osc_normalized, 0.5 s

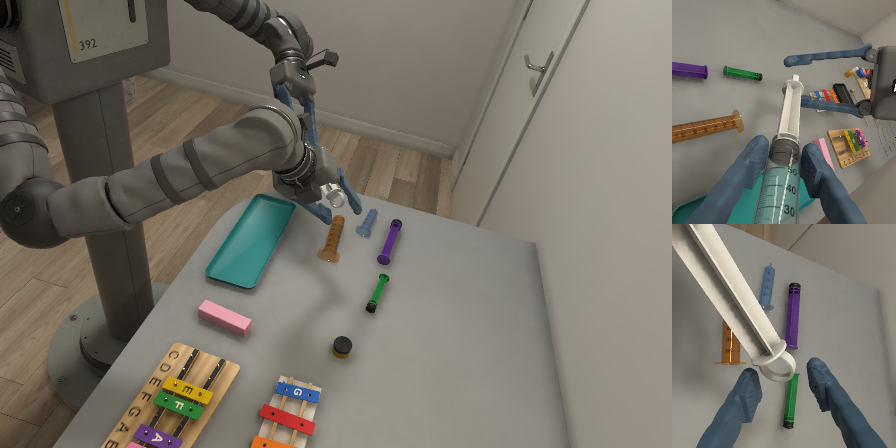R 636 29 170, 30 59 -75, 72 37 58, 44. L 497 111 216, 63 -54 -56, -26 -82 51, 30. Camera 879 -593 688, -28 72 -64, 86 49 17

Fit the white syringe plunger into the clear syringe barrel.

[-0.099, -0.325, 0.033, 0.195, 0.332, -0.049, 0.28, 0.049, -0.044, -0.084, 0.083, -0.208, -0.457, 1.00]
